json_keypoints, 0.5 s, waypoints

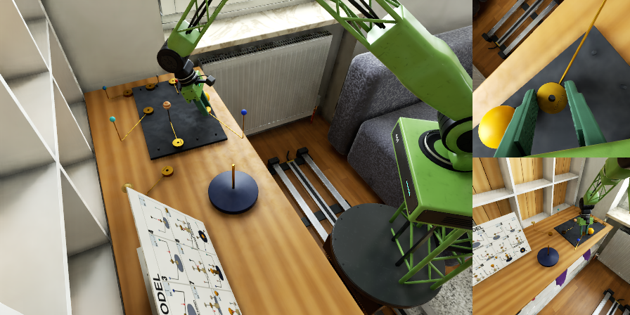R 839 -111 59, -37 -4 -93, -10 99 -1, 36. Base. Camera 573 723 786, 12 -65 -75, -98 -19 1
{"arm": {"points": [883.2, -106.1, 170.1, 841.5, -139.4, 59.0, 835.7, -83.2, 58.7]}, "base": [0.0, 0.0, 0.000]}

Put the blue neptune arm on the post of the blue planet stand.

{"arm": {"points": [860.0, -54.4, 269.3, 818.5, -74.4, 158.0, 814.1, -54.9, 158.0]}, "base": [-0.4, 0.4, 0.001]}
